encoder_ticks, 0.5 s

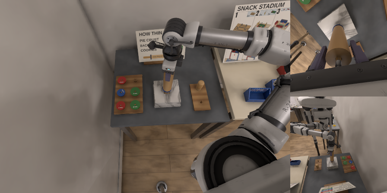R joints 72 101 -86 123 -79 87 -1, 635 -63 245, 0 0 -100, 80 -60 0, 56. Torso joints 668. Camera 306 130 809, 42 -8 -90, -35 -93 -8
2864,3200,1066,3452,1153,3037,2035,56,668

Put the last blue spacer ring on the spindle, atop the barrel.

2867,3221,1102,3442,1190,3057,2034,56,668
